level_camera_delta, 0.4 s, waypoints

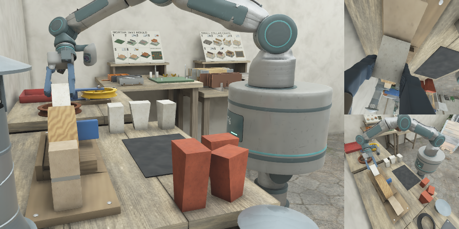R -337 166 1000, 20 80 -56, 94 -1 34, 56. Base. Camera 346, 0 23 97, 100 0 0

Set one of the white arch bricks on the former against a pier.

R500503500500500501491 B500500500
